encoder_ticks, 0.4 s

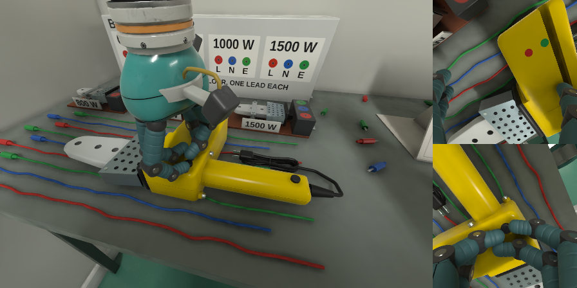R joints 95 15 -84 95 -99 81 129, 346 102 71, 6 -1 -100, -87 49 -6, 0, tips 0 -9 133, 12 12 134, -12 -7 125. L joints 76 56 -70 103 -95 82 -64, 447 169 76, -3 -5 -100, -58 -81 6, 126, tips 0 75 146, 12 -74 147, -12 -74 147. Torso joints 480. Base. Head 14 40. Camera 191 20 244, 75 18 -64, 23 -97 0
3127,2220,1095,3126,922,2970,3514,0,0,-9,133,12,12,134,-12,-7,125,2911,2687,1250,3214,963,2978,1324,126,0,75,146,12,-74,147,-12,-74,147,480,0,0,2048,2203,2502

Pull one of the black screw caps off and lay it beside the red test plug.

3134,2222,1102,3132,929,2977,3517,0,0,18,108,12,-18,111,-12,-16,118,2912,2678,1234,3223,933,2983,1345,117,0,65,149,12,-74,147,-12,-74,147,480,0,0,2048,2202,2502
